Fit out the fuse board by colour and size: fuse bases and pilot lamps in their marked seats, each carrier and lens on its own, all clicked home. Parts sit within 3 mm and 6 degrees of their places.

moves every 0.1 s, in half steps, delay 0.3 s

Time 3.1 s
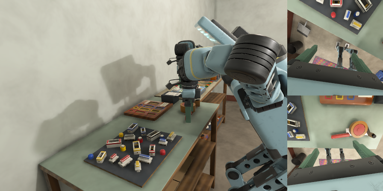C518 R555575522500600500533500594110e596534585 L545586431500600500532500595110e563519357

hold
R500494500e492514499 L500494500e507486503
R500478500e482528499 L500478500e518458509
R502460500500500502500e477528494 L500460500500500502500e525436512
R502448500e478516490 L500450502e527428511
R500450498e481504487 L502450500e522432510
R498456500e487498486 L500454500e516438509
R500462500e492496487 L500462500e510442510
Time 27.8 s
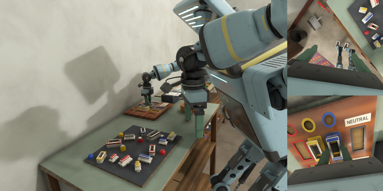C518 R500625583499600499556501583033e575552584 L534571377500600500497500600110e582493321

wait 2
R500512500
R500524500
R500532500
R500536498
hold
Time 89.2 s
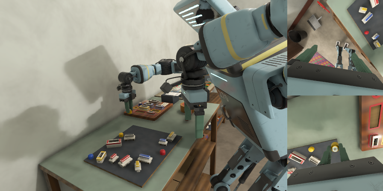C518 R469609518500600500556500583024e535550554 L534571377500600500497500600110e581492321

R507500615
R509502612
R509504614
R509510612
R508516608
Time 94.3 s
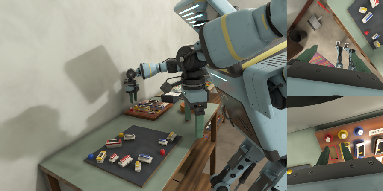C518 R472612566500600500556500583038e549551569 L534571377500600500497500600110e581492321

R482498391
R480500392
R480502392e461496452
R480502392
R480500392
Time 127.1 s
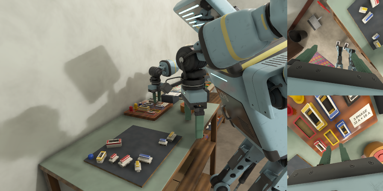C518 R516611553499600501586500551027e586548587 L534571377500600500497500600110e581492321

R515500394498534500500
R514500392500534500500e427500469
R514500392500534500500
R513500392498534500500
R513502394498536498500
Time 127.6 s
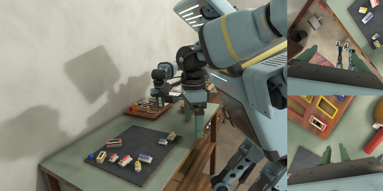C518 R520611522500600501598500518027e567550581 L534571377500600500497500600110e581492321

R513500394500536498500e415506436
R514500392500534500500e415504426
R514500392500534500500e420506421
R513502394498534500500e427508412
R513504394498536500500
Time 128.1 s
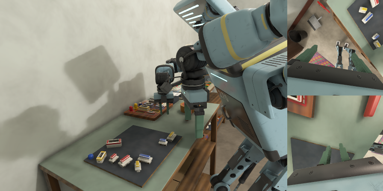C518 R523611496500600501599500490027e549551570 L534571377500600500497500600110e581492321

R512508400498536500500
R510514413500534500500
R507532448500526500500
R503546483498518500500
R500542500498510500500
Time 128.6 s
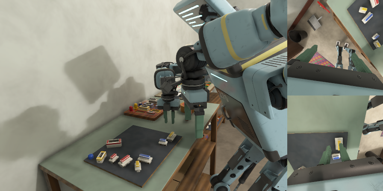C518 R526612468500600500591500459027e530554547 L534571377500600500497500600110e581493321

R500528502
R500514500
hold
hold
hold
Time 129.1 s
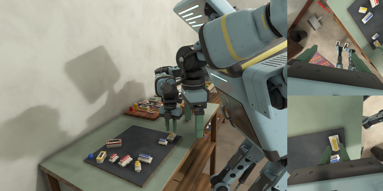C518 R526621463500600500586500449027e527561540 L534571377500600500497500600110e581493321

hold
R500510500
R498520500
R498524500
R500522500
R502518500
R500512500
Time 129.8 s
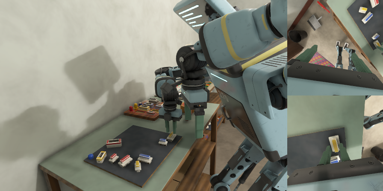C518 R526623463500600500586500449027e528562540 L534571377500600500497500600110e581493321

hold
R500502500
R500500500500500500473
hold
hold
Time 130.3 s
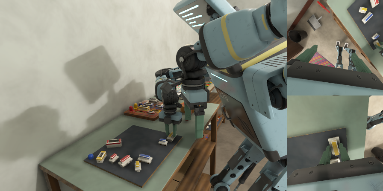C518 R526627463500600500586500449027e528564540 L534571377500600500497500600110e581493321

hold
hold
hold
R500474500
R498444502e495462505
R495424515
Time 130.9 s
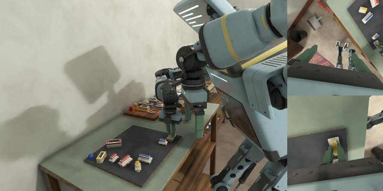C518 R526627463500600500586500449014e528564540 L534571377500600500497500600110e581493321

R490420532500498500500
R480436557500484500500
R474456578500470500500
R470474591500464498500
R469484595500464500500
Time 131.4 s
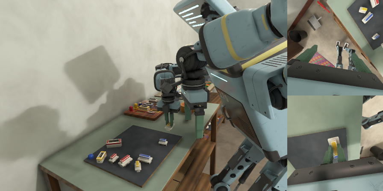C518 R524611468499600500587500450014e528555544 L534571377500600500497500600110e581493321

R469494595500464500500
R466498594502464500500e556488561
R466500594502462500500
R466498594500462502500
R469500595500462502500
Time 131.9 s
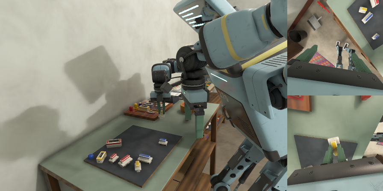C518 R516606495500600500599500484014e545550566 L534571377500600500497500600110e581493321

R467500596500462500500
R467500596500464500500
R467500596500464500500
R467500596500462500500e536494520
R467500596502462500500e527492515
